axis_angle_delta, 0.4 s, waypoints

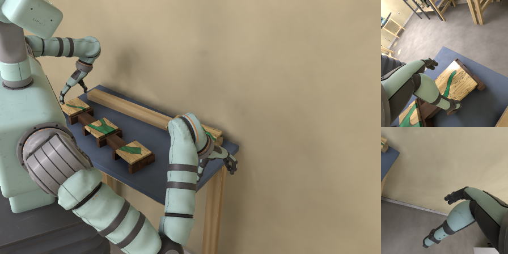R 423 -197 254, 0 0 -100, 100 0 0, 81, tips 13 -10 103, 18 89 104, 3 90 105. L 250 596 83, 16 8 -98, 94 29 18, 81, tips 13 -6 105, 18 -111 89, 3 -112 90. Base. Camera -72 -993 1081, 38 72 -59, 90 -44 4

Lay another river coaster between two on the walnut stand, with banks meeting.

right position: 0.0 0.0 0.0
left position: 0.3 0.1 2.5; rotation: -0.81 0.59 -0.07 0.2; thumb: 0.1 3.7 -1.5; index: 0.0 0.1 0.0; middle: 0.0 0.2 0.1
base: 0.0 0.0 0.0
